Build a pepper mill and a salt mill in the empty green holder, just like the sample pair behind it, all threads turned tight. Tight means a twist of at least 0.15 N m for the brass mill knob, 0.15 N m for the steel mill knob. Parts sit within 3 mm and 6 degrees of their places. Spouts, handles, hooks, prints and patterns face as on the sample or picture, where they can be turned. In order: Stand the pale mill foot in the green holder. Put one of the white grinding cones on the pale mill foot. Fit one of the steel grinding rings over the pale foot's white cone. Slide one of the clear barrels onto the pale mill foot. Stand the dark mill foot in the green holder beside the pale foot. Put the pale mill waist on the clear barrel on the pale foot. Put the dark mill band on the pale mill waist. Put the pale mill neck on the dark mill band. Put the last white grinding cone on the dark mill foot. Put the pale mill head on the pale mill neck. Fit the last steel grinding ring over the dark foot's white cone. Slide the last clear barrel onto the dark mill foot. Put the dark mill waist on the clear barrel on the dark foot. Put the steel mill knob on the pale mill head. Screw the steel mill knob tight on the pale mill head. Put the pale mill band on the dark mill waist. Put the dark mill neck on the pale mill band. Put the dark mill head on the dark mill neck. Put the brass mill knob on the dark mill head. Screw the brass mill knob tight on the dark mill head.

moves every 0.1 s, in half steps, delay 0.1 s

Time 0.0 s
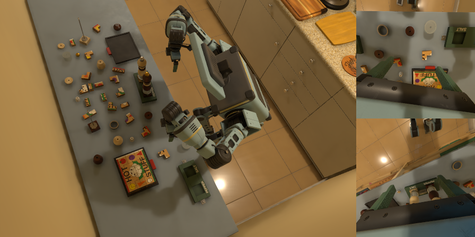C564 R522825490501600499521499402110e530802559 L518831385500600501522501402110e576806344

hold
R500496500e493506495 L500496500e496504499
R502486500e482512489 L502484500e486512498
R502472500e484498488 L502472500e480508499
R502460500e497474492 L500460500e484490503
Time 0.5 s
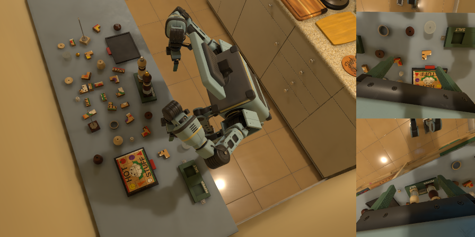C564 R523822490501600499521499402110e528803557 L519828385500600501522501402110e574807344

R502450500e505458495 L500450502500500502500e495468507
R500452502500500502500e508456497 L502452502e501460506
R500456500e508458499 L500456500e503458506
R500458500e508458499 L498458500e503458506
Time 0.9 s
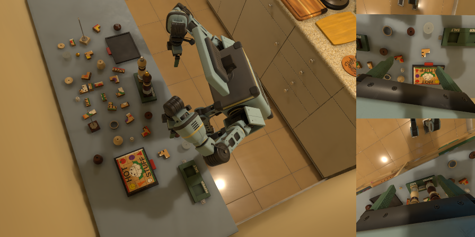C564 R523811490500600499521499402110e529794557 L519817385499600501522501402110e574799345

R500460500e506458499 L500458500e503458506
R500460500e506458501 L500460500e505458505
R500460500e506458501 L500460500e505458505
R500456500e508458499 L500456500e503458506
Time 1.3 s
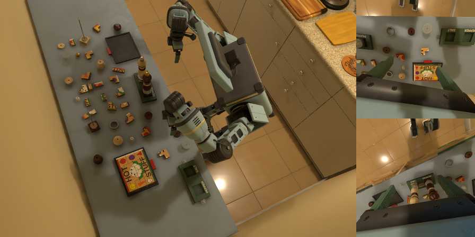C564 R523802490500600500521500402110e531784557 L519808385499600501522501402110e574790346

R500460500e506460499 L500460500e503460504
R500460500e506460499 L500462500e503460504
R500458498e506458499 L500458500e503458506
R500462500e506460499 L500460500e503458506
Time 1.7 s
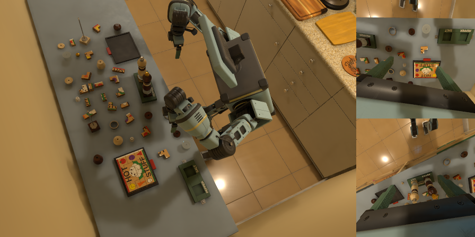C564 R523793490500600499521499402110e532775556 L519799385499600501522501402110e575781347

R498468500e504464501 L498468500e503462504
R496478501e505468505 L498478500e504468501
R496492499500500498500e503482504 L498492500500500498500e502482500
L498502498
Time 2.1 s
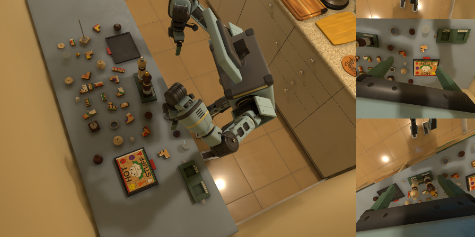C564 R523788490501600499521499402110e533769557 L519794385499600501522501402110e576774347

hold
L500498500
hold
hold
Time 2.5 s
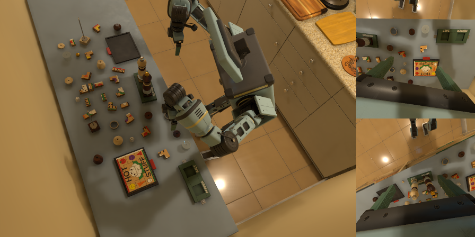C564 R522788490501600499521499402110e533769557 L518794385500600501522501402110e576774348

B501499500
B503495500
B505490499
B507486498
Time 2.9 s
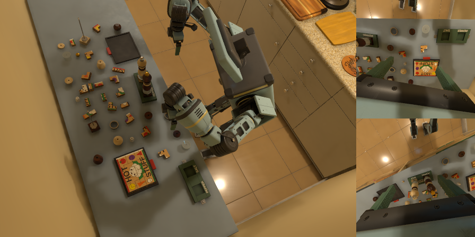C564 R521788491501600500521499402110e532769559 L517794386500600501522501402110e574774349

B510482498
B513478498
B515474498
B516471497
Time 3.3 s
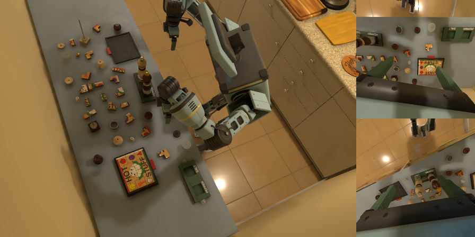C564 R514788500501600500520499402110e525769567 L509794395500600501521501402110e566774358

B517468497
B518466497
B519465497
B520464497
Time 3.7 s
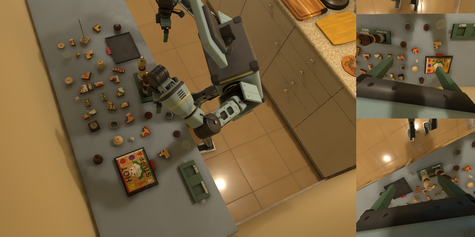C564 R504788515501600499519499402110e515769581 L498794409500600501520501402110e554774371

B521463496
B521462496
B520463496
B520464497
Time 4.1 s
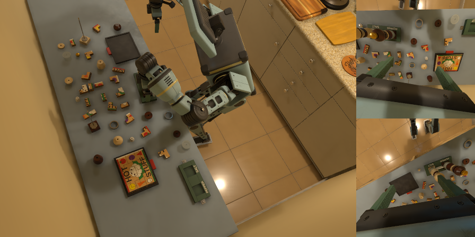C564 R492788530501600499518499402110e504769597 L485794425500600501519501402110e541774386

B519466497
B518468497
B516470497
B514473498
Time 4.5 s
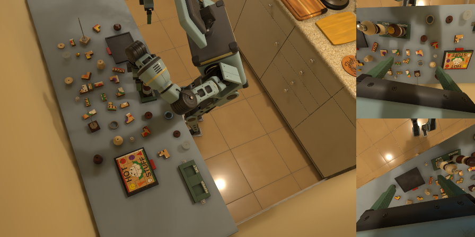C564 R482788544501600499517499402110e495769610 L473794439500600501518501402110e530774399

B513476498
B511480498
B509484498
B506489499
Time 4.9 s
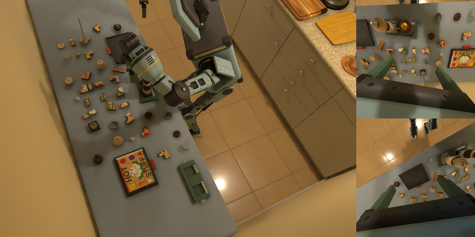C564 R475788553501600499517499401110e489769619 L467794448500600500517500402110e522774408

B504493499
hold
hold
hold
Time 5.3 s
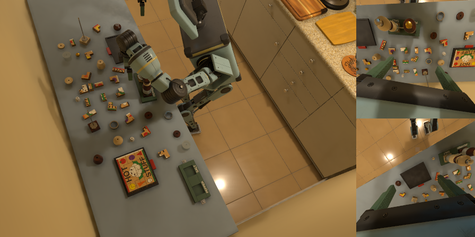C564 R474788555501600499517499401110e488769621 L465794449500600500517500401110e521774410

R494504499500506502468 L494506499500494502460
R486510502501514504500e509492505 L486512500501486504460e506494497
R478516504501524504500e514484510 L474522500503474508460e510492496
R472520503501532508500e511490506 L464532500504462512460e503502495
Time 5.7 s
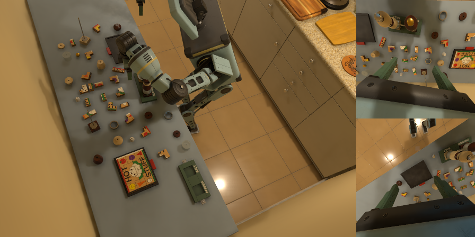C564 R472790555499600500506500400078e489767622 L462797449497600501528502404077e522773409

R458534503502548512500e503500506 L449546500507448515461e497514494
R442546505501566516500e499506504 L437556500511436518500
R434550507499574520500e496506503 L431560499513432520500
R432552507497574521500e494508499 L431564499517430519500
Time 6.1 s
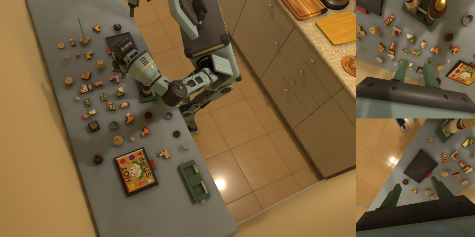C564 R460799556489599504462500408078e489768622 L450809449483599504566514426038e520778408

R432550505494574523500 L431558501521430519500e485538494
R434550505492576524500 L431560499523430518500
R434550505490574524500 L431560499525432518500
R434550505488572524500 L431560499527434518500
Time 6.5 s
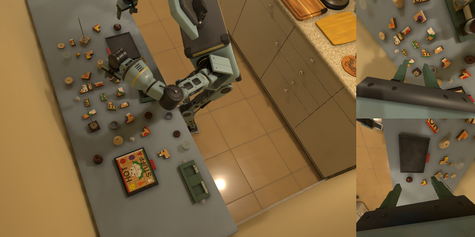C564 R446811557476597509419485443078e487771621 L434822449467594507590533473038e517786407

R434550505484572527500 L431560501531434517500
R434550505482570527500 L431558501533436517500
R432550505478570528500 L431558499537436518500
R434550505477570530500 L431558499539438516500
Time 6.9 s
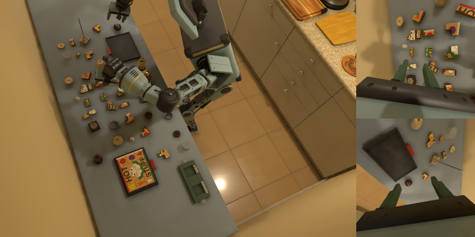C564 R431822558464592514407464495078e484775619 L419835449452587510585544527038e513794408

R434550505475568531500 L433558501541440516500
R434548505473566531500 L431558501543442515500
R434550505471566531500 L431558499547442515500e481546517
R436550504469566532500 L431558501549444514500e481546521
